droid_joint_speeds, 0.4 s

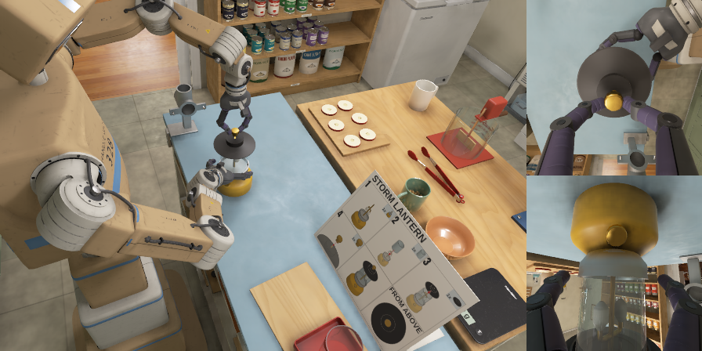R joints 48 8 -98 77 9 -34 -27, 454 84 101, 62 58 -53, -68 73 0, 118, tips 0 -68 146, 0 67 146. L joints 106 -5 -120 58 -71 29 153, 472 103 250, 0 0 -100, -100 2 0, 19, tips 0 18 145, 0 -18 146. Torso joints 693. Base. Camera 100 -731 1059, 34 58 -74, 90 -43 8

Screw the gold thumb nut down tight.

[-0.02, -0.16, 0.02, -0.32, -0.04, 0.16, 0.03, 0.06, 0.000, 0.000, 0.000, 0.000, 0.000, 0.000, 0.00, 0.00, 0.00, 0.00, 0.00, 0.00, 0.00, 0.97, 0.000, 0.000, 0.000, 0.000, 0.000, 0.000, 0.000, 0.000, 0.000, 0.000]
